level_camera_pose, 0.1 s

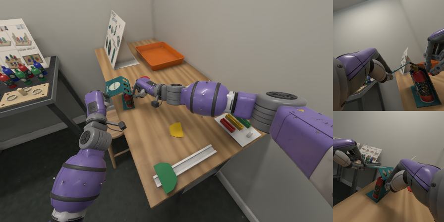R -149 388 450, -63 75 18, -49 -57 66, 0, tips 15 42 123, 18 54 125, 6 44 68, -10 41 60. L -261 364 411, -10 52 85, 34 82 -46, 0, tips 14 -35 125, 17 -50 125, 6 -44 63, -10 -43 56. Base. Head -11 48. Camera 1266, 0 74 67, 100 0 0
R463597362437575518451443566000t500500500i500500500m500500500r500500500 L435591353490552585534582454000t500500500i500500500m500500500r500500500 B500500500 E500500

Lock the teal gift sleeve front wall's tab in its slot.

Rt500503499i500498499r500499500 L435592353490552585537581455000t505484495i502508497
